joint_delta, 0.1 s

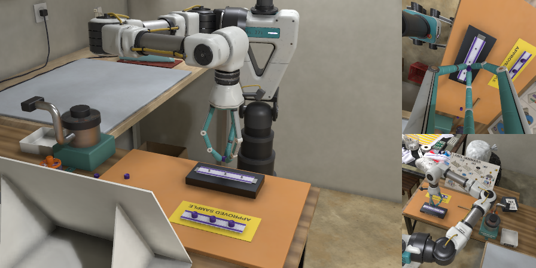R joints 100 31 -90 99 -85 93 -97, 489 -38 93, -1 0 -100, 97 -25 0, 11, tips 0 -12 199, 10 6 199, -11 6 199. Torso joints 303. Camera 1480 134 628, -88 -21 -42, -23 97 0

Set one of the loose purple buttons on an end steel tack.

R492441500456489492464489t500504499i494497497m506497498
